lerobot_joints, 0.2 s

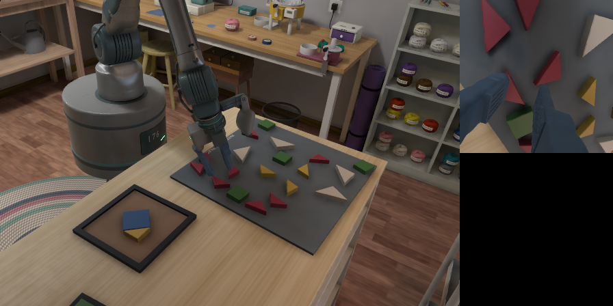R joints 28 30 113 31 36 -8, 523 -178 63, 22 23 -95, 67 67 31, 33. Torso joints 151. Base. Camera 874 -935 676, -34 75 -57, 89 45 6
{"j1.pos": 28.2, "j2.pos": 29.7, "j3.pos": 112.8, "j4.pos": 30.8, "j5.pos": 36.3, "j6.pos": -8.3, "grip.pos": 37, "t1.pos": 150.8, "forward.pos": 0.0, "left.pos": 0.0, "turn_left.pos": 0.0}

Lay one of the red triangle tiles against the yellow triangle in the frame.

{"j1.pos": 21.8, "j2.pos": 27.8, "j3.pos": 117.2, "j4.pos": 30.6, "j5.pos": 27.0, "j6.pos": 12.5, "grip.pos": 37, "t1.pos": 150.8, "forward.pos": -0.1, "left.pos": 0.0, "turn_left.pos": 0.0}
